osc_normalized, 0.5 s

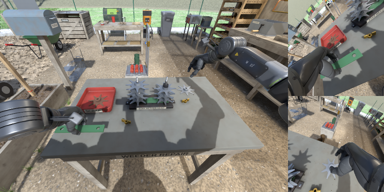R 704 -300 134, 2 34 -94, 100 -7 0, 27, tips 16 18 124, 15 76 126, 6 43 74, -10 40 66, -21 38 59. L 412 239 63, 0 0 -100, -100 0 0, 25, tips 15 -26 125, 24 -65 126, 6 -66 125, -10 -43 56, -22 -42 51. Base. Head -3 34. Camera 150 -4 456, 75 -4 -66, -5 -100 1

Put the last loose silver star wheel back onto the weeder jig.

[0.022, -0.039, -0.417, 0.001, 0.004, -0.006, 0.44, 0.000, 0.000, 0.000, 0.000, 0.000, 0.000, 0.000, 0.000, 0.000, 0.000, 0.000, 0.000, 0.000, 0.000, 0.000, 0.000, 0.000, 0.000, 0.000, 0.000, 0.000, 0.79, 0.000, 0.000, 0.000, 0.000, 0.000, 0.000, 0.000, 0.000, 0.000, 0.000, 0.000, 0.000, 0.000, 0.000, 0.000, 0.000, 0.000, 0.000, 0.000, 0.000]
